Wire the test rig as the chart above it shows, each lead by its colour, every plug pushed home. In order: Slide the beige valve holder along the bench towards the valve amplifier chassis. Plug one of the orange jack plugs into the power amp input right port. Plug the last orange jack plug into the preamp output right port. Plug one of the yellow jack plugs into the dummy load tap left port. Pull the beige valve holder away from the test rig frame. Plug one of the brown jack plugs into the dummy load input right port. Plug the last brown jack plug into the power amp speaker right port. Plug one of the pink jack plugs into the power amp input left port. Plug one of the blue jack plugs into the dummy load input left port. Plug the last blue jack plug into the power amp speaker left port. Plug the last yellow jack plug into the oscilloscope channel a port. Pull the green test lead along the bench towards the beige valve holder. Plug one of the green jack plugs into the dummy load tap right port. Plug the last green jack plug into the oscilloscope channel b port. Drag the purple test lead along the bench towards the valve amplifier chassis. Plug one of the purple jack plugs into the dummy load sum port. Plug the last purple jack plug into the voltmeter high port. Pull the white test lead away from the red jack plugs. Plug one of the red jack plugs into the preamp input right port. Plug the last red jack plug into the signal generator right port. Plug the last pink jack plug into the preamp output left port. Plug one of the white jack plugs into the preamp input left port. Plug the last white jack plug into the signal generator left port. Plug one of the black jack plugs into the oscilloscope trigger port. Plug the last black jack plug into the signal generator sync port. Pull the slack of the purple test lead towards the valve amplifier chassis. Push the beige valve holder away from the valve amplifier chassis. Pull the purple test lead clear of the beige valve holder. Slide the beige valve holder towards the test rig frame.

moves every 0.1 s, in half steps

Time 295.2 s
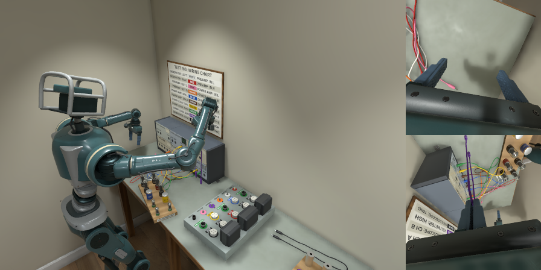C527 R491648548472589536422500438003e482640469 L370711640485598486430500572098e312664614

hold
R500506502500496500500
R503512506498494500500
R507524509498490498500
R509532511498486498500
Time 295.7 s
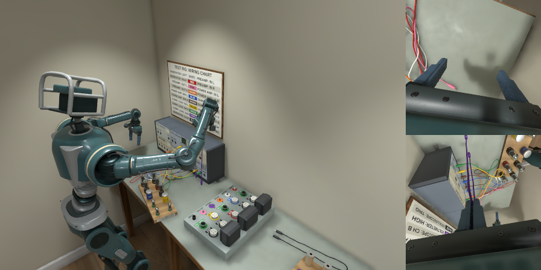C527 R492651549471590533425500434003e482640471 L370711640485598486430500572098e312664614

R507538509498484498500
R505540506498486496500
R498540496498490496500e503508492
R491542485496494496500e504514480
R486542475496496496500
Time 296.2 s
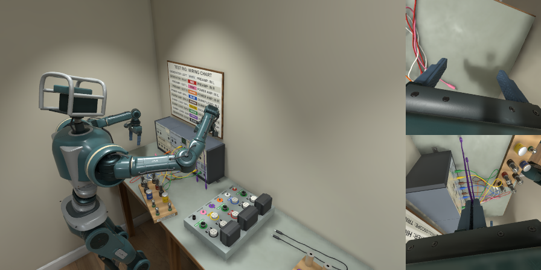C527 R492662549470591527433500426003e482644471 L370711640485598486430500572098e312664614

R481544472498498496500
R481546470498498498500
R481548466498498498500
R480550460498500498500
R478552456498500498500
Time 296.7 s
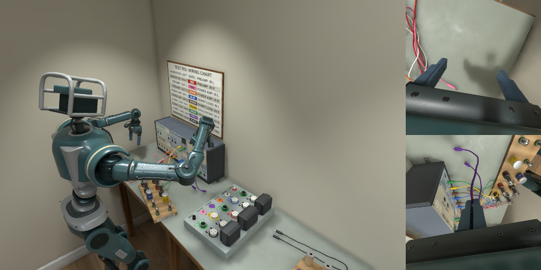C527 R487675540472593525434500425003e482652459 L370711640485598486430500572098e312664614

R477554452
R477556452498500500500
R477556452498500500500
R477556452
R477554452498498498500
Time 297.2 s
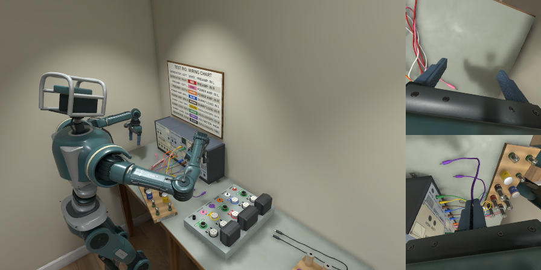C527 R481691527473593524434500425003e480657442 L370711640485598486430500572098e312664614

R477556450
R477556452e481498442
R477554452e481490446
R480554454498502498500
R480554456496504496500
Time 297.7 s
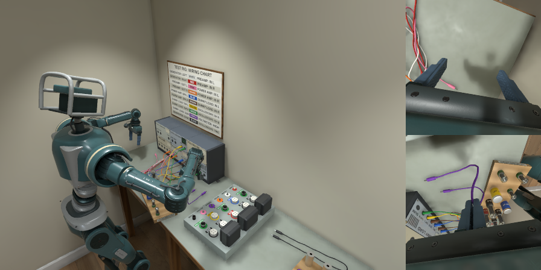C527 R475706513474594523434500425003e474657427 L370711640485598486430500572098e312664614

R478552456496504496500
R480552458498504496500
R480552460498506496500
R480550460496506496500
R480550460496506496500
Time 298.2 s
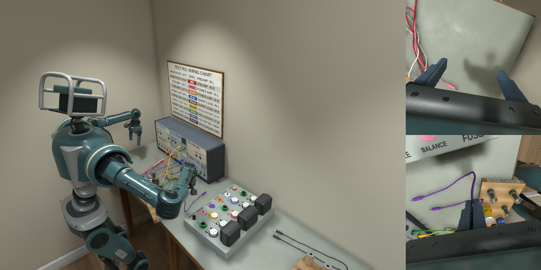C527 R469721501479596520430500428003e470655417 L370711640485598486430500572098e312664614

R480550460496506496500
R480552460496506496500
R481550464496504496500
R483546467496504496500
R485542473496504496500
